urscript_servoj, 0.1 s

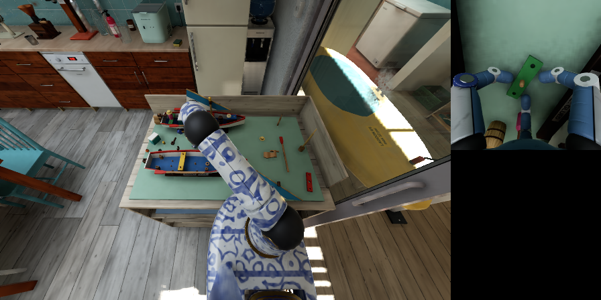R joints -47 60 -28 73 32 57 28, 536 304 869, -6 2 -100, 96 -26 -6, 46, tips 0 -31 133, 27 15 133, -27 15 133. Torso joints 583. Base. Head 0 57. Camera 10 151 1594, 55 0 -84, 0 -100 0
servoj([-0.8208, 1.0475, -0.4821, 1.2715, 0.5586, 0.9961, 0.4860])
rq_move(172)
set_thumb([0.000, -0.031, 0.133])
set_index([0.027, 0.015, 0.133])
set_middle([-0.027, 0.015, 0.133])
set_torso([0.583])
set_base([0.000, 0.000, 0.0000])
set_head([-0.0025, 0.9931])

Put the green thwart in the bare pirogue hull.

servoj([-0.8189, 1.0541, -0.4783, 1.2720, 0.5608, 0.9867, 0.4843])
rq_move(174)
set_thumb([0.000, -0.031, 0.132])
set_index([0.027, 0.015, 0.132])
set_middle([-0.027, 0.015, 0.132])
set_base([0.000, 0.000, 0.0001])
